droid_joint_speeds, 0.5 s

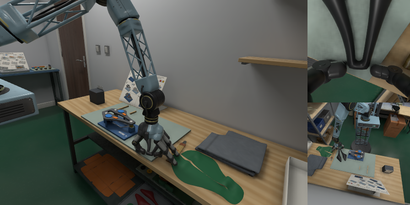R joints 24 54 -23 114 52 24 -15, 477 -393 15, -1 1 -100, 29 -96 -1, 36, tips 0 -31 158, 30 125 156, 0 28 159, -30 125 157. Torso joints 583. Base. Camera -36 -726 514, 79 50 -36, 55 -84 4

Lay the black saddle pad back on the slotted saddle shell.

[0.00, 0.00, 0.00, 0.00, 0.00, 0.00, 0.00, 0.83, 0.000, 0.009, 0.000, 0.000, 0.000, 0.000, 0.000, -0.011, 0.001, 0.000, 0.000, 0.000, 0.000, 0.000, 0.000, 0.000]
